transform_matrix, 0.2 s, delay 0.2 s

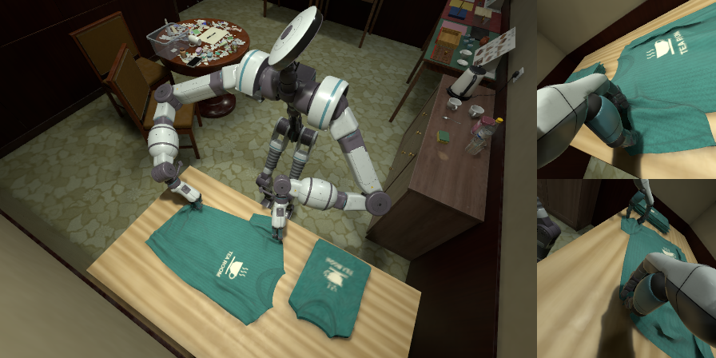R 595 -241 821, 0 -1 -100, 1 100 -1, 0, tips 12 52 150, 28 66 153, 5 73 154. L 504 202 830, 3 2 -100, -85 -53 -3, 58, tips 21 -19 154, 30 -97 155, 6 -97 155. Base. Camera 985 370 2012, -51 -24 -83, -49 87 5
right matrix: -1.000 0.011 -0.002 0.595 0.011 1.000 -0.007 -0.241 0.002 -0.007 -1.000 0.821; gripper: 0.000; thumb: 0.012 0.052 0.150; index: 0.028 0.066 0.153; middle: 0.005 0.073 0.154
left matrix: 0.526 -0.850 0.027 0.504 -0.850 -0.526 0.022 0.202 -0.004 -0.034 -0.999 0.830; gripper: 0.058; thumb: 0.021 -0.019 0.154; index: 0.030 -0.097 0.155; middle: 0.006 -0.097 0.155
base: 0.000 0.000 0.000

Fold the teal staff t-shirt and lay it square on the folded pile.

right matrix: -1.000 0.011 -0.008 0.595 0.011 1.000 -0.011 -0.242 0.008 -0.011 -1.000 0.816; thumb: 0.026 0.083 0.135; index: 0.029 0.046 0.143; middle: 0.007 0.058 0.148
left matrix: 0.526 -0.850 0.025 0.510 -0.851 -0.525 0.022 0.191 -0.005 -0.033 -0.999 0.830; thumb: 0.022 -0.018 0.154
